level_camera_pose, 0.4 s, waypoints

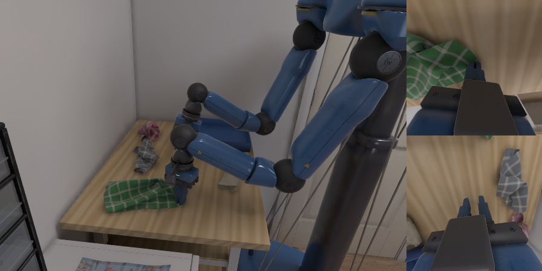R -56 506 915, -24 97 -8, -97 -23 9, 22. L -36 570 686, 0 100 0, 88 0 -47, 4. Base. Camera 583, 3 44 90, 100 -6 0
R486627479476597492403477509022 L491642421500600500588500453004 B500500500

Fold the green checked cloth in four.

L491643421501600500588499453000
